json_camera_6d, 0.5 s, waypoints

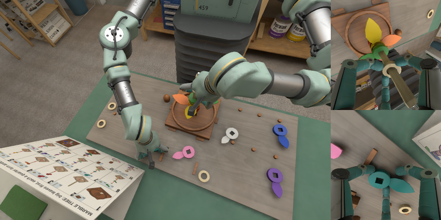R -55 161 676, 10 47 88, -96 -19 21, 52, tips 0 -36 139, 27 16 135, -30 18 137. L 114 -65 568, -10 2 100, -99 -12 -9, 32, tips 0 30 133, 13 -7 127, -23 -15 133. Base. Camera 684, -10 -46 -88
{"right": {"position": [-0.055, 0.161, 0.676], "rotation": [-0.268, 0.864, -0.426, -0.958, -0.191, 0.214], "gripper": 0.052, "thumb": [0.000, -0.036, 0.139], "index": [0.027, 0.016, 0.135], "middle": [-0.030, 0.018, 0.137]}, "left": {"position": [0.114, -0.065, 0.568], "rotation": [-0.117, 0.993, -0.028, -0.988, -0.120, -0.095], "gripper": 0.032, "thumb": [0.000, 0.030, 0.133], "index": [0.013, -0.007, 0.127], "middle": [-0.023, -0.015, 0.133]}, "base": [0.000, 0.000, 0.000]}

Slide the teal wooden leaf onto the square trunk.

{"right": {"position": [-0.072, 0.147, 0.629], "rotation": [-0.428, 0.820, -0.380, -0.898, -0.339, 0.280], "gripper": 0.026, "thumb": [0.000, -0.023, 0.130], "index": [0.016, 0.009, 0.128], "middle": [-0.018, 0.007, 0.128]}, "left": {"position": [0.118, -0.040, 0.616], "rotation": [-0.122, 0.992, -0.008, -0.986, -0.123, -0.109], "gripper": 0.016, "thumb": [0.000, 0.026, 0.131], "index": [0.013, -0.007, 0.127], "middle": [-0.020, -0.009, 0.130]}, "base": [0.000, 0.000, 0.000]}
